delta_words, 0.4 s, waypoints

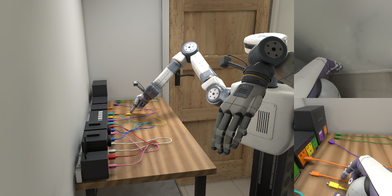R -106 507 1440, -60 80 1, 1 0 100, 20, tips 15 23 124, 15 72 125, 6 43 74, -10 40 66, -21 39 60. L 199 274 546, 0 100 0, 77 0 64, 96, tips 15 12 123, 21 -106 124, 4 -106 125, -13 -107 122, -28 -104 102. Base. Camera 551, -1 29 96, 100 2 0

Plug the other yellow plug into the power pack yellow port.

R down 1 away 2 tipaway 0 close 10t500509500i500491500m500500500r500500500l500500500 L up 1 B500500500
